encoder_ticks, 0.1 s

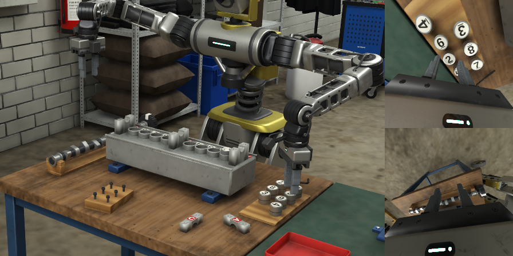R joints 133 70 -124 109 -75 92 -56, 390 -350 227, 0 0 -100, -100 0 0, 40. L joints 105 85 -121 99 89 -74 -23, 367 468 60, 0 -1 -100, -61 -79 0, 42. Torso joints 395. Base. Camera 1742 1293 738, -72 -62 -31, -66 75 4
3560,2850,636,3286,1194,3099,1416,40,3238,3017,675,3180,3059,1208,1783,42,395,0,0,2048

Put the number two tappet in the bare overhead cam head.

3560,2850,636,3286,1194,3099,1416,40,3217,3008,667,3171,3057,1238,1783,42,395,0,0,2048
